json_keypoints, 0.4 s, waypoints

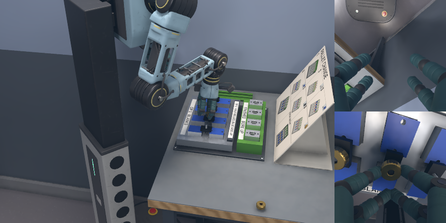R 239 -153 48, -13 7 -99, -49 -87 1, 19, tips 18 -16 130, 19 19 131, -19 5 128, -19 -4 127. L 243 182 104, 0 0 -100, -8 100 0, 52, tips 19 34 131, 19 -34 131, -19 -34 131, -19 34 131. Base. Camera -548 -1219 922, 42 72 -55, 85 -52 -3
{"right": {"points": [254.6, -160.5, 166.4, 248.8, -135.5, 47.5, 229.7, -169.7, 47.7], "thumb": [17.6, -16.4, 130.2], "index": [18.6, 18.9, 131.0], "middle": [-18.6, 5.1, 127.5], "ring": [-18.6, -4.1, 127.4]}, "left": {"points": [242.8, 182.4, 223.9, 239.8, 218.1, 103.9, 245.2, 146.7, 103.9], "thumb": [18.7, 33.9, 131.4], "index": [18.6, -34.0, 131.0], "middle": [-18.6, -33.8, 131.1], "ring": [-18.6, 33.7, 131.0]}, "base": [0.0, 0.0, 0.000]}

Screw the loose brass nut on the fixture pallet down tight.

{"right": {"points": [253.6, -161.3, 169.5, 251.6, -132.4, 50.6, 227.7, -173.2, 50.5], "thumb": [17.5, -21.4, 130.7], "index": [18.6, 23.9, 131.3], "middle": [-18.6, 9.9, 128.1], "ring": [-18.6, -9.2, 128.0]}, "left": {"points": [242.1, 182.3, 224.1, 239.1, 218.0, 104.1, 244.5, 146.7, 104.1], "index": [18.6, -33.8, 131.0], "middle": [-18.6, -34.1, 131.2], "ring": [-18.6, 34.0, 131.0]}, "base": [-0.1, 0.0, 0.000]}
